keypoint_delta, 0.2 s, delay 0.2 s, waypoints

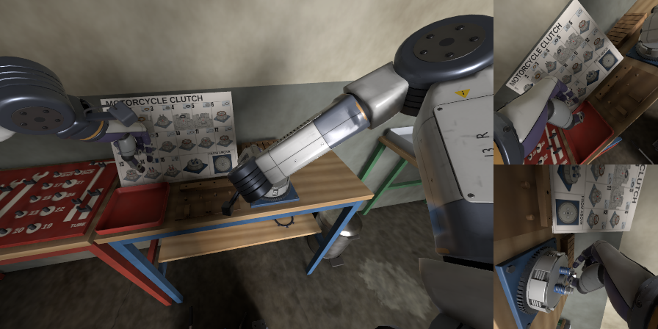R 49 374 415, 58 64 50, -60 -8 80, 9, tips 15 30 124, 15 65 125, 7 44 74, -10 40 66, -21 39 59. L -252 274 325, 0 100 0, -9 0 -100, 11, tips 15 -28 124, 15 -66 126, 7 -43 74, -10 -40 66, -22 -39 59. Base. Camera 1307, 0 65 76, 100 0 0

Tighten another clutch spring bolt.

R499500499497499506504499497t500504500i500495500m500500500r500500500l500499499 L500499501501501494502501503t500501500i500500500m500500499r500500499l501500500 B499500500
